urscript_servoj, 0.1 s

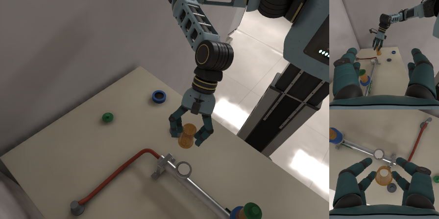R joints 65 77 -72 128 -117 66 -49, 473 -254 219, 46 11 -88, 24 -97 0, 50, tips 19 -33 131, 19 33 131, -19 24 133, -19 -26 133. L joints 16 19 1 107 -72 92 -153, 423 92 342, -9 -99 -7, -99 10 -10, 112, tips 19 66 131, 19 -66 131, -19 -66 131, -19 66 131. Torso joints 820. Base. Camera 797 -167 753, -53 -28 -80, -55 83 8
servoj([1.1269, 1.3398, -1.2573, 2.2422, -2.0466, 1.1487, -0.8492]) # right
rq_move(142) # right
set_thumb([0.019, -0.033, 0.131]) # right
set_index([0.019, 0.033, 0.131]) # right
set_middle([-0.019, 0.024, 0.133]) # right
set_ring([-0.019, -0.026, 0.133]) # right
servoj([0.2844, 0.3259, 0.0240, 1.8656, -1.2633, 1.6123, -2.6775]) # left
rq_move(0) # left
set_thumb([0.019, 0.066, 0.131]) # left
set_index([0.019, -0.066, 0.131]) # left
set_middle([-0.019, -0.066, 0.131]) # left
set_ring([-0.019, 0.066, 0.131]) # left
set_torso([0.820])
set_base([0.000, 0.000, 0.0000])

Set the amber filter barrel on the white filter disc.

servoj([1.1105, 1.2751, -1.2775, 2.1751, -2.0510, 1.0691, -0.9808]) # right
rq_move(141) # right
set_index([0.019, 0.034, 0.131]) # right
set_middle([-0.019, 0.014, 0.131]) # right
set_ring([-0.019, -0.015, 0.131]) # right
servoj([0.2829, 0.3256, 0.0239, 1.8656, -1.2635, 1.6125, -2.6790]) # left
set_base([0.000, 0.000, -0.0001])
